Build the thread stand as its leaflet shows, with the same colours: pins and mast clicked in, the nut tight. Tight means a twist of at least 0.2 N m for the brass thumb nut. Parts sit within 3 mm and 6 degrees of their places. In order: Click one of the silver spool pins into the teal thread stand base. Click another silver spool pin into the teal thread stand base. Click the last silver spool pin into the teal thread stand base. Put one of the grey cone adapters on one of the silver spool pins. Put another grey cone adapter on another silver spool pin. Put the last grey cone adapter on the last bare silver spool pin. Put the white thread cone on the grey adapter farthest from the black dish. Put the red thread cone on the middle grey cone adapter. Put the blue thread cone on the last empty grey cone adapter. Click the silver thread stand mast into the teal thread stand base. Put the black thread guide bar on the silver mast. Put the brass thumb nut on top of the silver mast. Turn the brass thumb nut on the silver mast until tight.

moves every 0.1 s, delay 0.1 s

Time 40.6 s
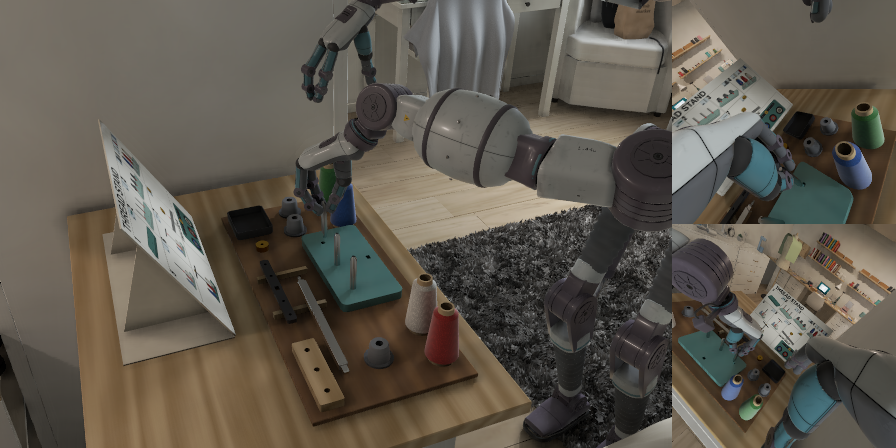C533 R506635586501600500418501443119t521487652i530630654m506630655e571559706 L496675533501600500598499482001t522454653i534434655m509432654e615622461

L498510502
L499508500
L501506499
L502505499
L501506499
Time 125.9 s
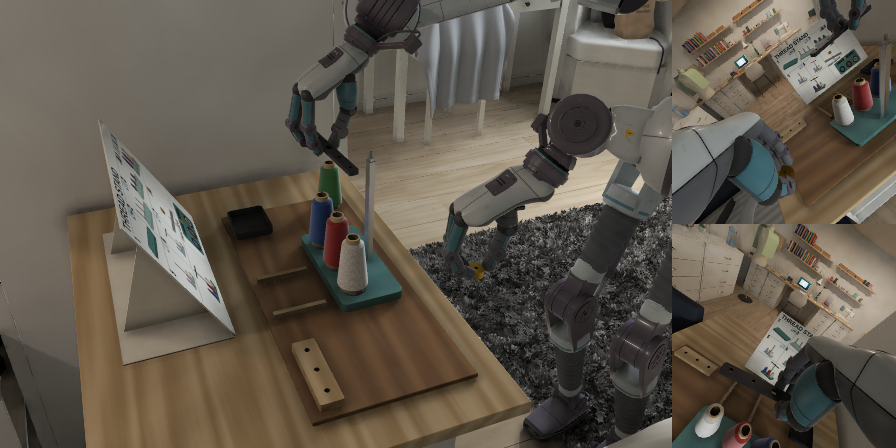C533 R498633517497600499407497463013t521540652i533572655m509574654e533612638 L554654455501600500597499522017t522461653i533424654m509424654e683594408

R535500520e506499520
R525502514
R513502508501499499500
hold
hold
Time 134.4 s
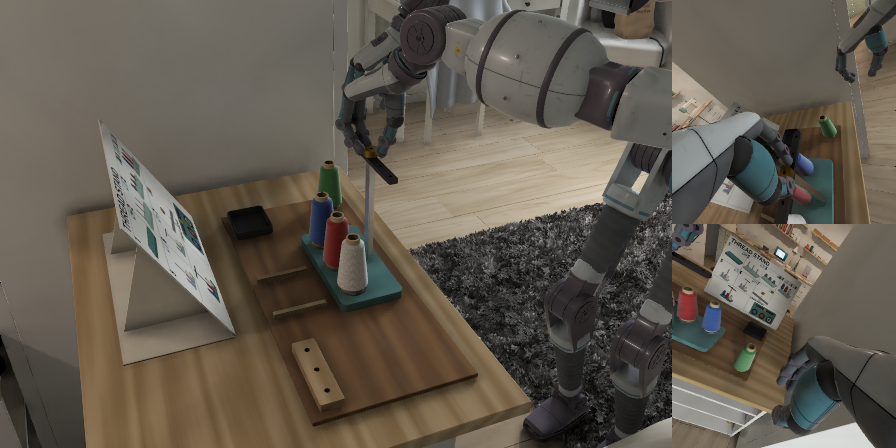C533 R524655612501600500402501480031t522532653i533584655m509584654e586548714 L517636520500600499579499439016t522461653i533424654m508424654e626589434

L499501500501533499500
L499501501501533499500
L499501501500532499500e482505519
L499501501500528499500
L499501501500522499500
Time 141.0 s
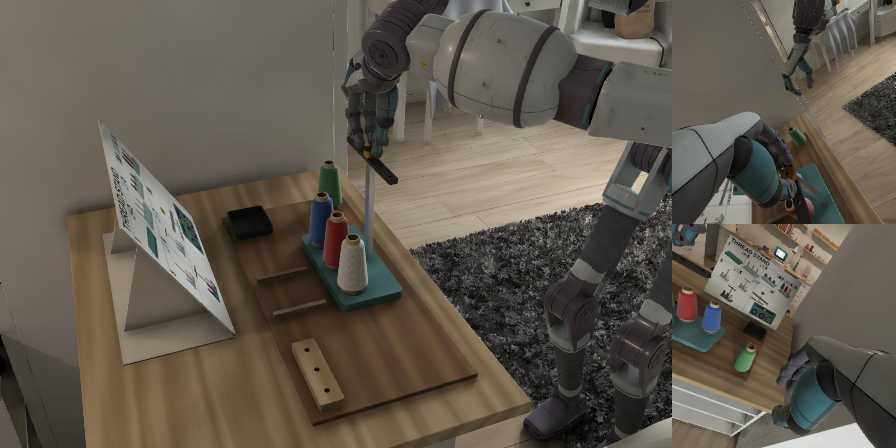C533 R524655612501600500402501480031t522532653i533584655m509584654e586548714 L517634520500600499543499410024t522466654i534421655m509421654e620587439

L501500500501465501500
L500500500501464501500
L500500501501465501500
L500500501500465501500
L501500501500465501500
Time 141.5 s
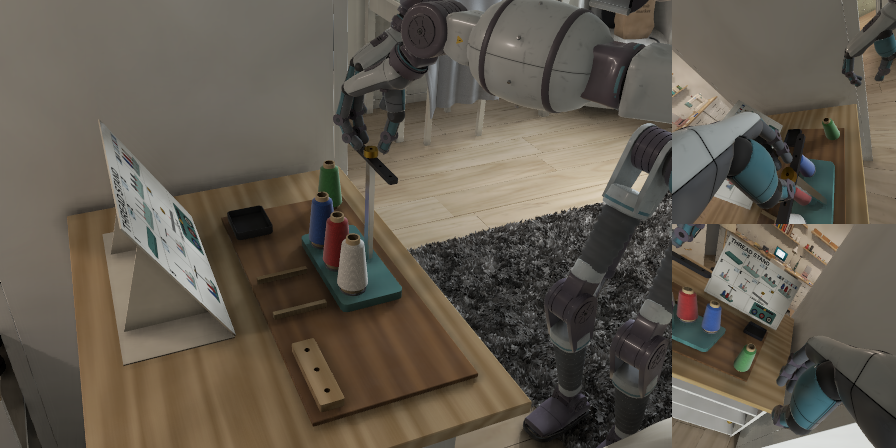C533 R524655612501600500402501480031t522532653i533584655m509584654e586548714 L517634520501600500589500454026t521465653i534419655m509420654e626579433

L500499500500465501500e492492506
L500500500500465500500
L500500500499464500500
L500500501499464500500e480497519
L499501501499465500500
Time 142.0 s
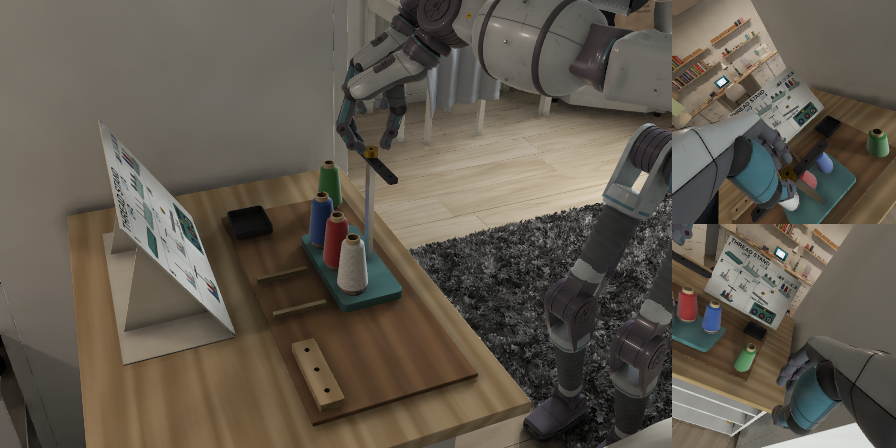C533 R524655612501600500402501480031t522532653i533584655m509584654e586548714 L517634520500600501599500517026t521465653i534419655m509420654e622576436

L499500501499465500500e476497525
L500501500499465499500
L500500500498465499500t500498500i500501500
L500504500498468499500t500495500i500505500m500503500e477504528
L500508501498474500500t500494500i500506500m500505500e482505524
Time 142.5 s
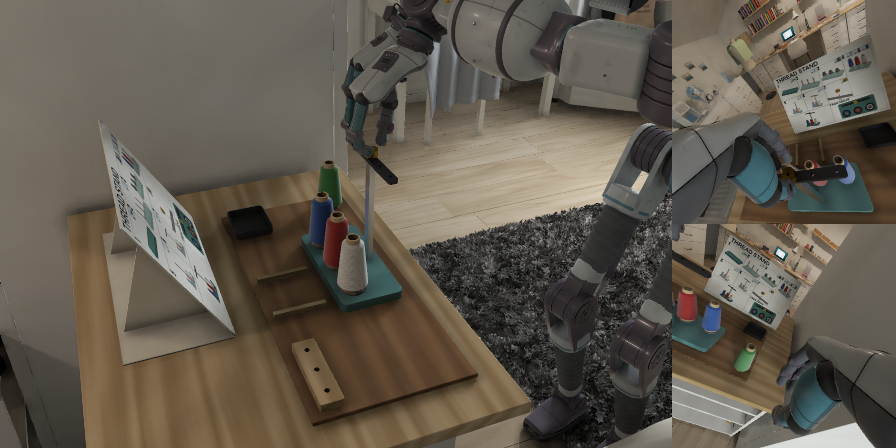C533 R524655612501600500402501480031t522532653i533584655m509584654e586548714 L517634520500600501570499572024t521464654i534420655m509420654e611577448

L500508500499483500500t500495500i500505500e488505517
L500504500t500498499i499501499m500500499
L500503500499503499500t501494498i499502499m500500499
L500503499499513499500t501491498i499503499m500502499
L500502499499523500500t501491498
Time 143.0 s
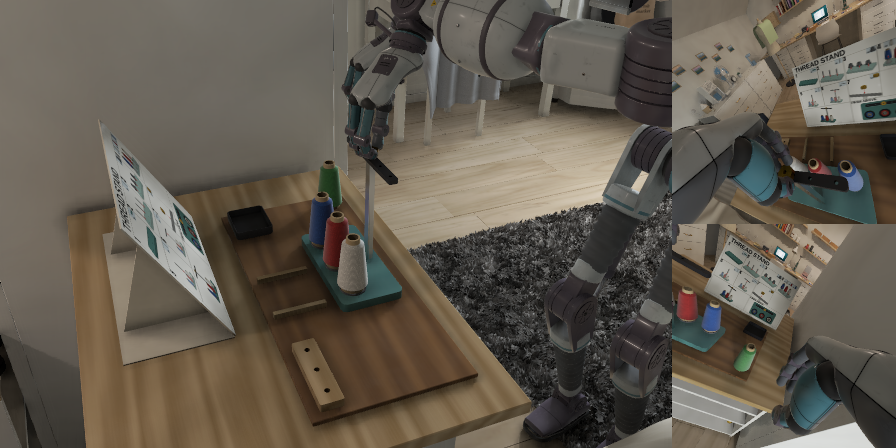C533 R524655612501600500402501480031t522532653i533584655m509584654e586548714 L517636521500600500558500582017t521461653i534423655m509422654e606578454

L500502499500533500500i499505498m500503499e520495474
L500502499500538500500i499505499
L500502498500539500500
L500502499500540500500e526499473
L500502499501540500500
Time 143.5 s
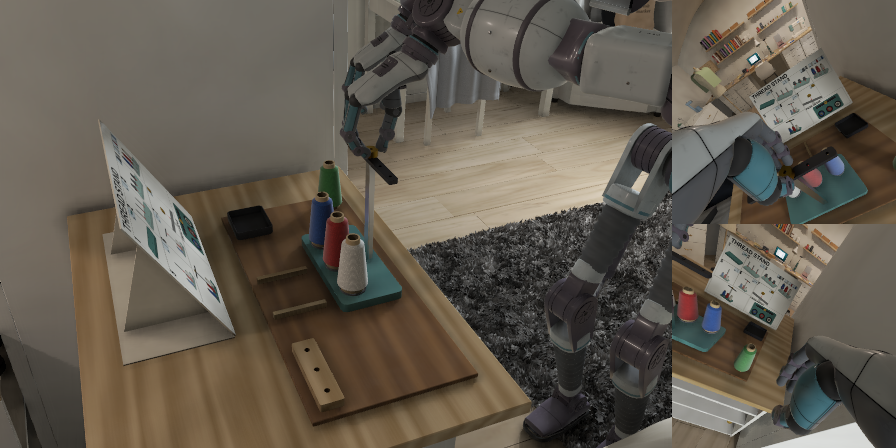C533 R524655612501600500402501480031t522532653i533584655m509584654e586548714 L517636520500600499594500534017t521461653i533424655m509423654e616576442

L500502499501539500500
L500502499501539500500
L500502499501538500500e513501489
L499502500501536500500e508494493
L499502500501535500500
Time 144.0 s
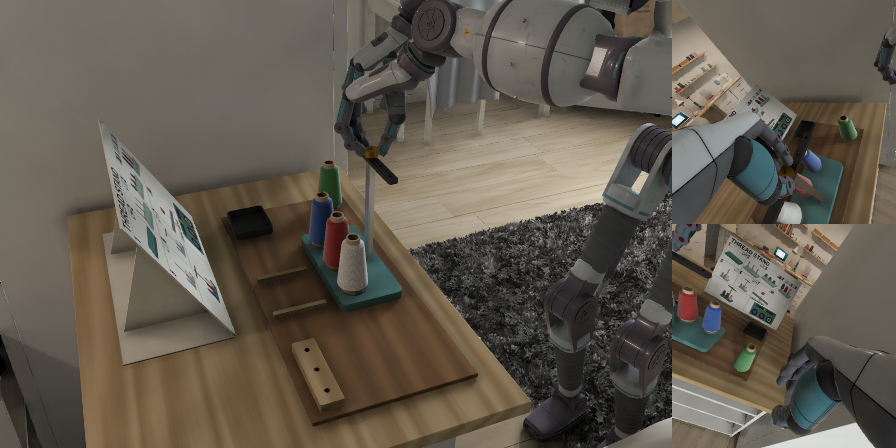C533 R524655612501600500402501480031t522532653i533584655m509584654e586548714 L517636520500600499594500465017t521460653i533424655m509423654e625576433

L499502500501534500500
L499502499501534500500
L499502500500536499500
L499502500500536499500
L499502501501531499500e485515516
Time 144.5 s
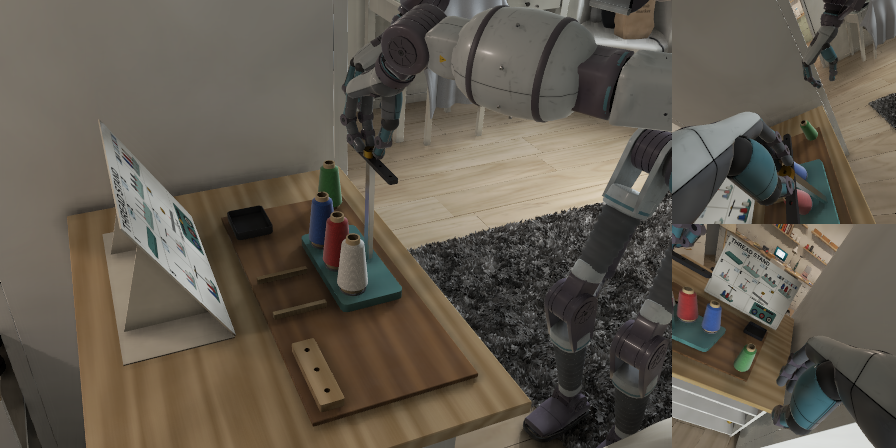C533 R524655612501600500402501480031t522532653i533584655m509584654e586548714 L517636520500600499554500416017t521460653i533424655m509423654e624581435

L500502501501524499500
L500502501500515500500
hold
hold
L500502501500504499500t501493498i500503499m500502500
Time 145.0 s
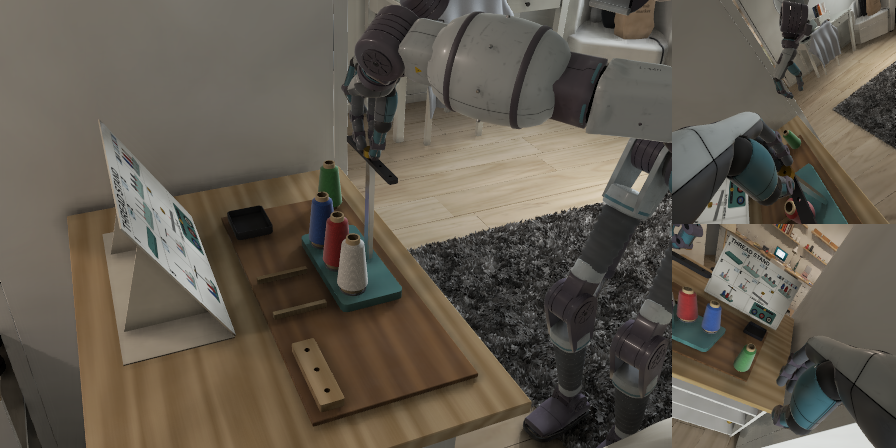C533 R524655612501600500402501480031t522532653i533584655m509584654e586548714 L517636520499600500528501404017t521461653i533424655m509423654e619586440

L500502501500507499500t500497500i500501500m500501500
L500502501500506500500t500501500i500499500m500500499
L500501501500502500500m500499500
L500497500500493500500i500499500m500498500
L500493500500483500500t500501500i500499500e510488489
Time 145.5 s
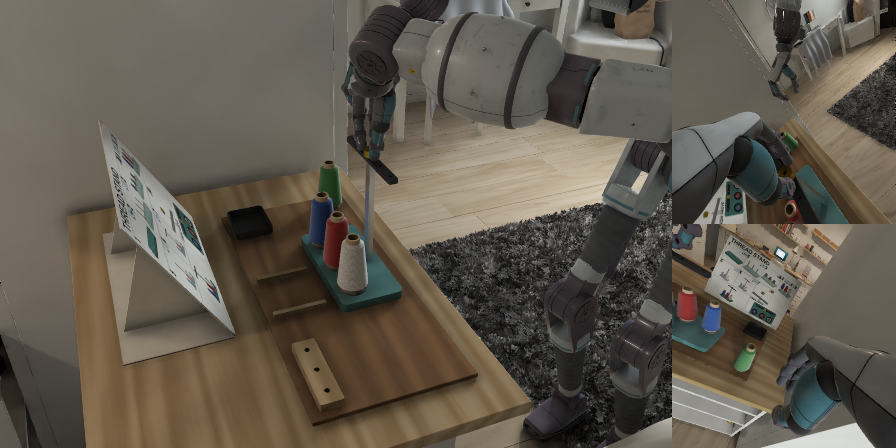C533 R524655612501600500402501480031t522532653i533584655m509584654e586548714 L517636520500600500523500403020t521463654i534423655m509423654e617586442

L501494500500474500500t500502500i500497500m500497500e515483483
L501497500500469500500i500496500e516480482
L501501500501467500500
L500498500501466501500i500499500m500500501
L501499500500466501500e509484492
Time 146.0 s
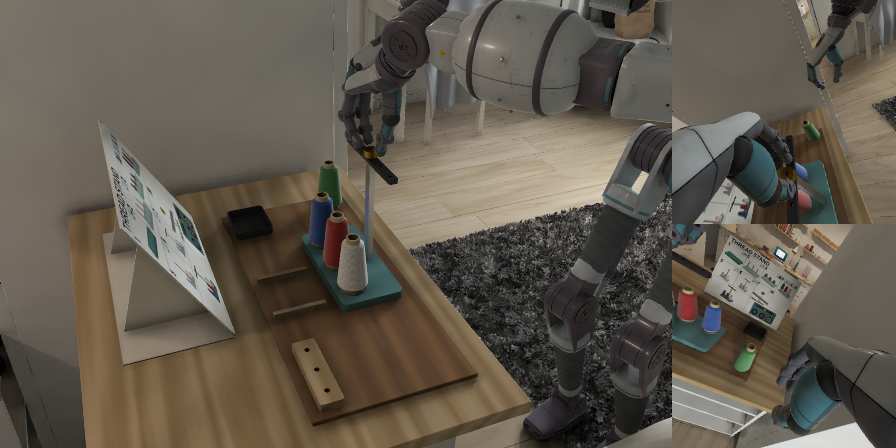C533 R524655612501600500402501480031t522532653i533584655m509584654e586548714 L517634520501600500568499427025t521465654i534419655m509419654e624578434

L501500501500467501500t501500500e505498496
L500500501500466501500
L500501500500465501500
L499499500500465501500
L500501500500465500500
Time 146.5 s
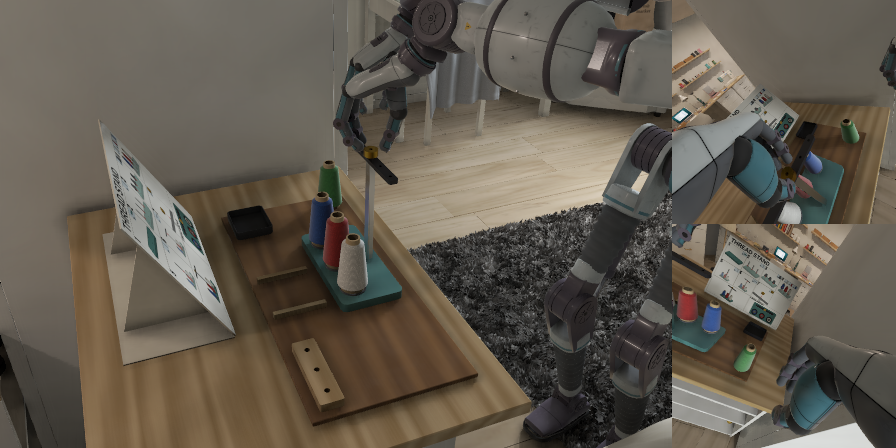C533 R524655612501600500402501480031t522532653i533584655m509584654e586548714 L517634520500600501598500481025t521465654i534419655m509420655e625574433

L500501501499465500500e483496516
L499500501498465500500
L499499501498465500500
L500501500499464500500e476499525
L500501500499464500500
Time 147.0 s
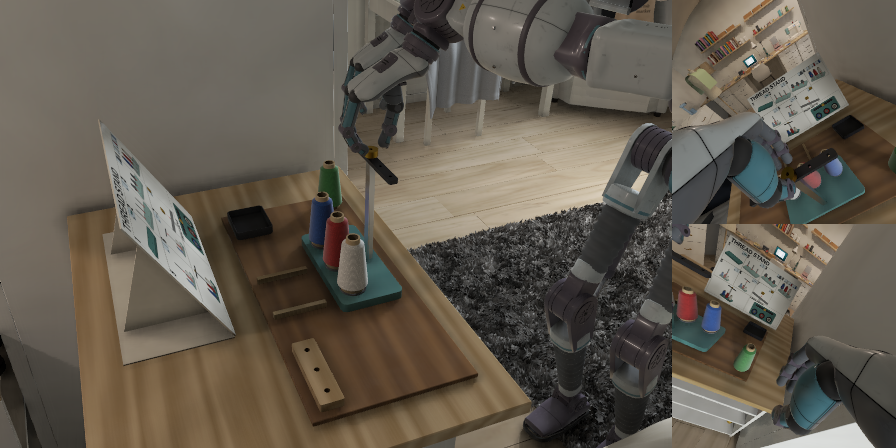C533 R524655612501600500402501480031t522532653i533584655m509584654e586548714 L517634520500600501590500543025t522465654i534419655m509420655e617574441

L500500500499465499500t500498500i500502500m500501500e475491529
L500505501499470499500t500494500i500506500m500505500
L499507501498476499500i500506500m500505500
L500509501498485499500t500497499i500502499m500501499e488504515
L500504499499495499500t500494498i500502499m500502499
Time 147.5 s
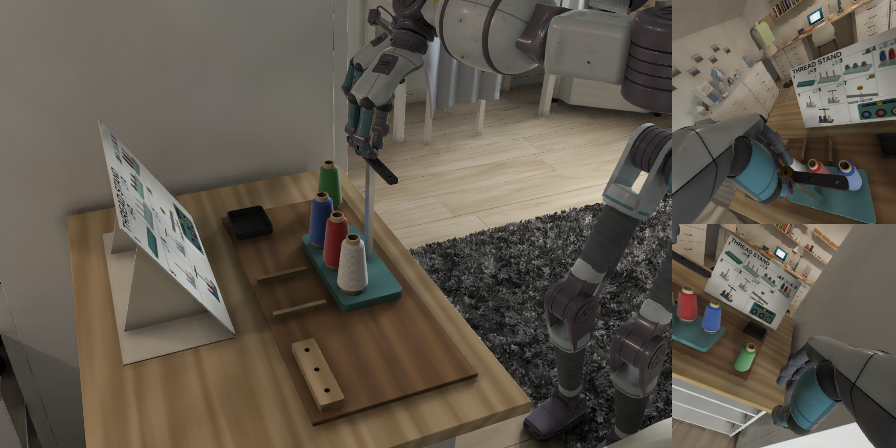C533 R524655612501600500402501480031t522532653i533584655m509584654e586548714 L517636521499600501556500583018t521462654i534424655m509423655e607574453

L500503499499506499500t501492498i499503499m500503499
L500502499499515499500t501492498
L500502499500525500500t501491498i499504499m500504499
L500502499500534500500t501490498e522496473
L501502499500538500500
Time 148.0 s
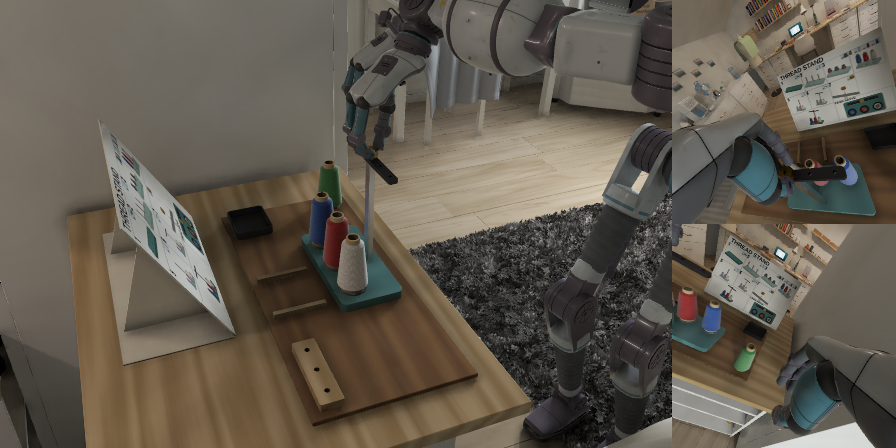C533 R524655612501600500402501480031t522532653i533584655m509584654e586548714 L517636520500600500574500567017t521461653i533424655m509424654e609572450

L501502499500539500500e526498472
L500503499500540500500
L500502499501540500500
L500502499501540500500e521503480
L500502499501539500500
